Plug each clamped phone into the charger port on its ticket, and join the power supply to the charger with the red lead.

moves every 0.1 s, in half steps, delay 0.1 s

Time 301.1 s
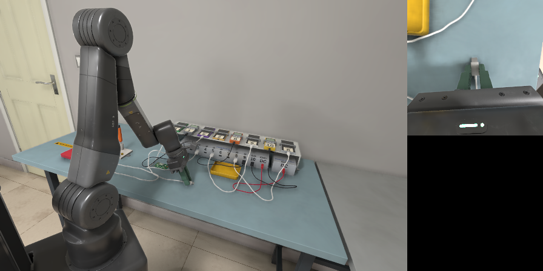C523 R492623417538592493482500402015e440491385

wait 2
R501484498
R500468500
R504450505500494500500
R511438513500484500500
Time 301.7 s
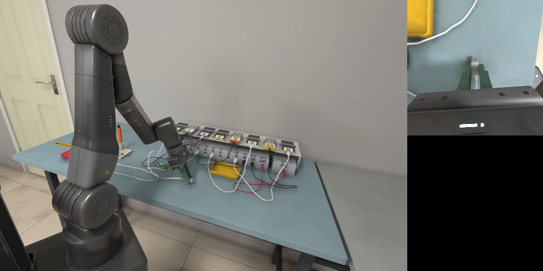C523 R492619417538592493482500402015e438490382

R521428525500472500500
R530422534500460500500
R537414542500450500500
R543408547500444500500
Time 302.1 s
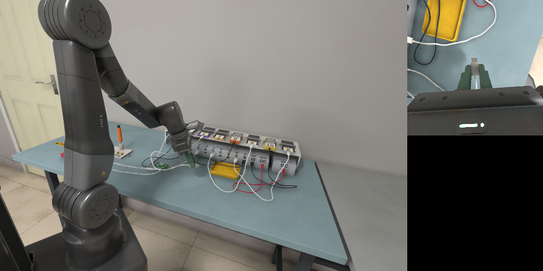C523 R497603423538592503506500400015e433488370

R546424554500438500500
R550452556498434499500
R551492557499432497500
R550524556501432498500
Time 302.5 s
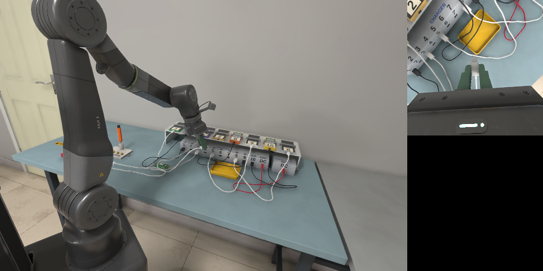C523 R507590435533592519550500413015e433487366

R551554554500434500500
R549574553500436500500
R545580548500442500500
R538572543501450498500
